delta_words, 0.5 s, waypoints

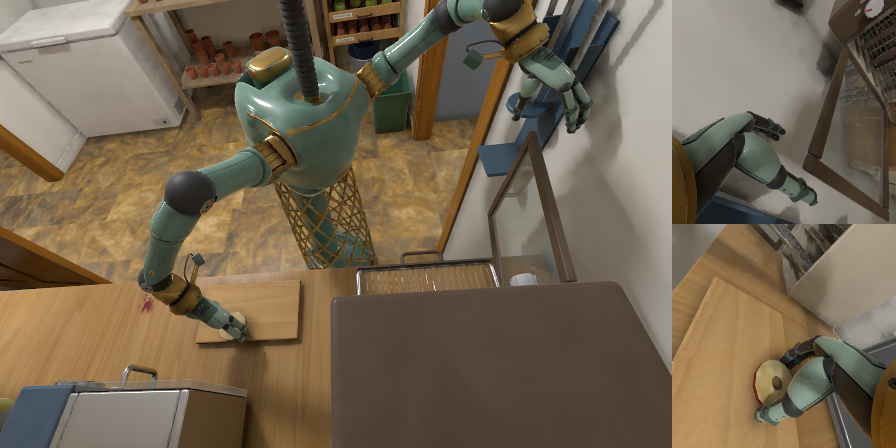R -323 666 179, 1 100 -1, 83 -1 -56, 63, tips 12 -1 104, 18 74 105, 3 76 105. L 315 388 436, 17 97 -20, -65 26 72, 80, tips 13 7 104, 18 -85 105, 3 -86 105. Camera 691, -11 83 54, 99 13 0

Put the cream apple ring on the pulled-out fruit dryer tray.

R left 2 up 11 tipaway 0 close 6t500504500i500498500m500498500 L left 2 up 1 near 1 tipaway 0 open 1t500500500i500500500
